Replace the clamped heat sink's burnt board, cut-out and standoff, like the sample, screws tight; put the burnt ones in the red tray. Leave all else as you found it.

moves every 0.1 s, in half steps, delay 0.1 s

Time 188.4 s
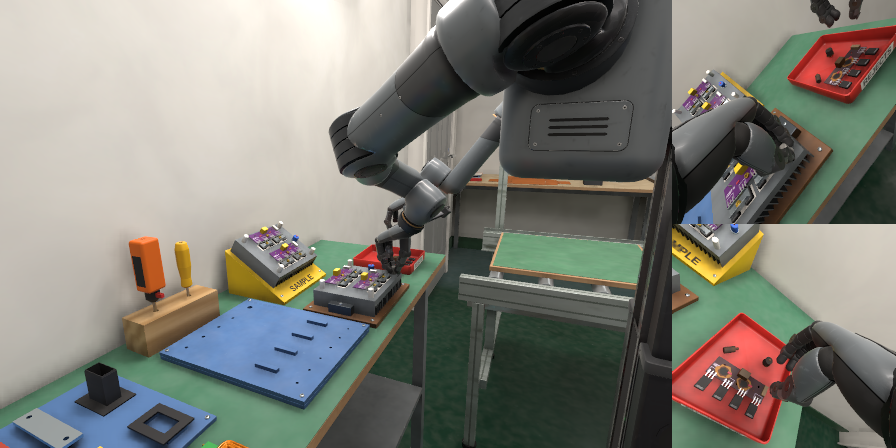C514 R550582559500600500412500547028t517525624i526569624m506569625r487540566e628476514 L536590493500600500568500427000t517462623i524444624m506447624r486457557e509506404

hold
Lt504470485i499515493m500514491
Lt501489496i500505498m500505497
Lt500501500i500499500m500499500
L498502501t500501500i500499500m500499500
R500500500 Lt500501500i500498500m500498500
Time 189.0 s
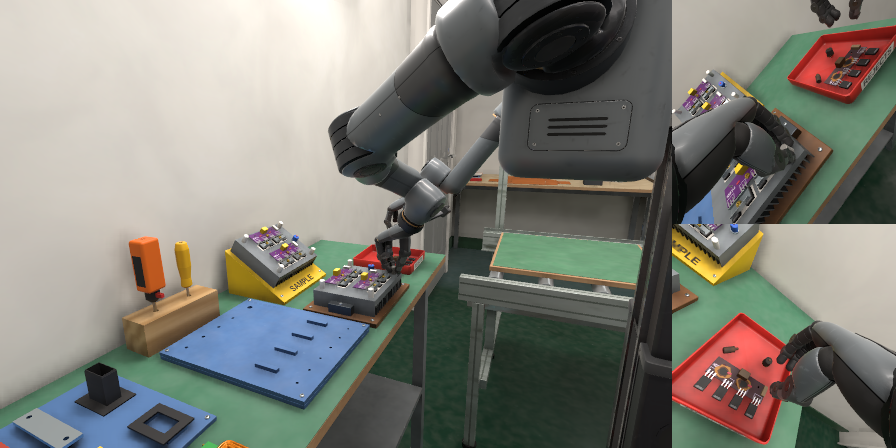C514 R550582559500600500412500547028t517525624i526569624m506569625r487540566e628476514 L536590493500600500568500427003t518464623i524443624m506446624r486457557e509506404

Lt500501499i500498500m500497500
Lt499504499i501494500m500492500r500501502
L500498500t499503500m500492500r500502504
L500490500t499508500i501491500m500489500r500502506
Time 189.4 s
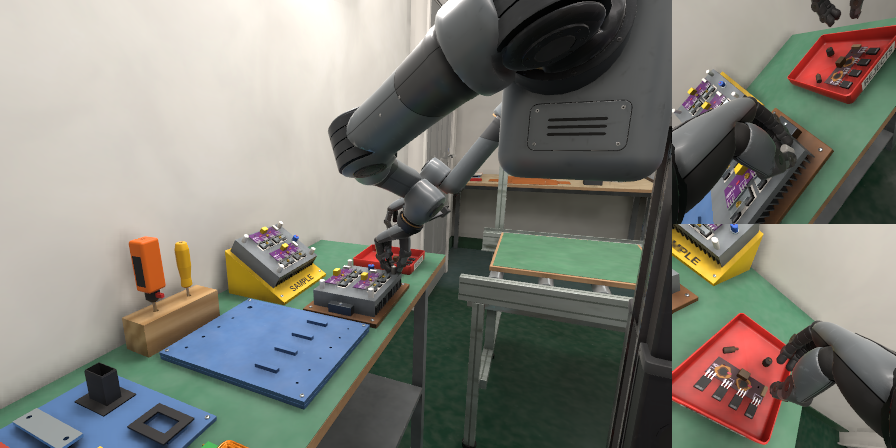C514 R550582559500600500412500547028t517525624i526569624m506569625r487540566e628476514 L535590493500600500568499427010t518468623i525440624m506442624r486457557e509506404

L499478498t500512501i501488501m500487501r500501506
L498462496t500511501m500489501r500501505
L495446491
L484440474i500498500m500497500r500500502e456454490
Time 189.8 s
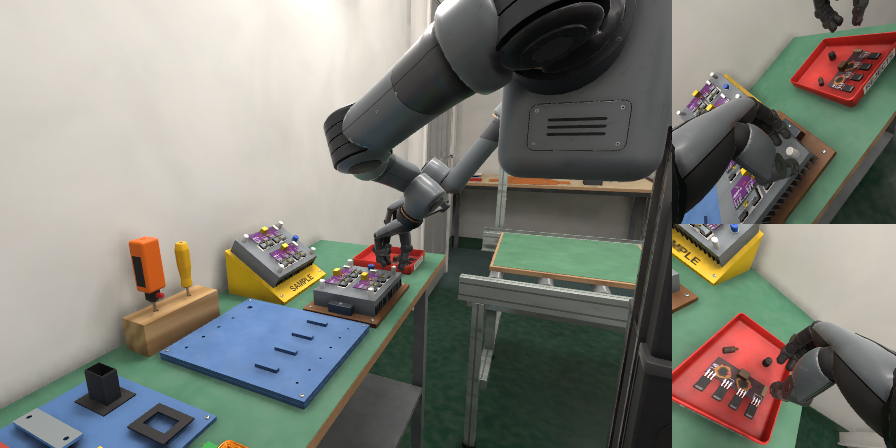C514 R550582559500600500412500547028t517525624i526569624m506569625r487540566e628476514 L535586493500600500568500427035t517479623i526427625m506428625r487459564e507504404

L473442453
L459452431r500500501
L451464417
L448472410
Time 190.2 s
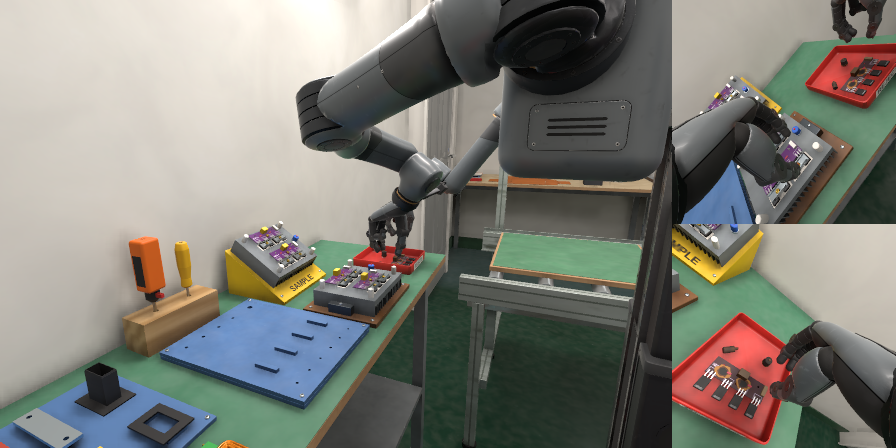C514 R550582559500600500412500547028t517525624i526569624m506569625r487540566e628476514 L530573484500600500568500427040t517482624i526425625m506425625r487460566e495495398

L448472410
R500500500 L449472414e450470418
L452474419
L460480429
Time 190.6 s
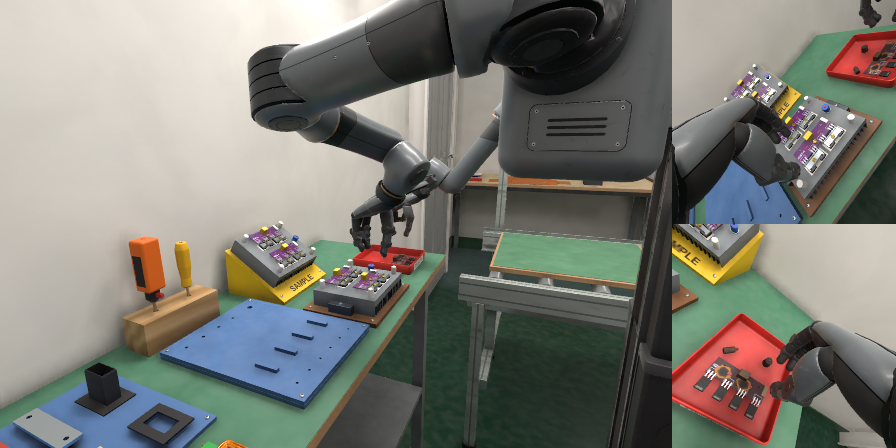C514 R550582559500600500412500547028t517525624i526569624m506569625r487540566e628476514 L518567466500600501568500427040t517482624i526425625m506425625r487460567e482487382

L468484444
L478490464
L487494480
L495498491
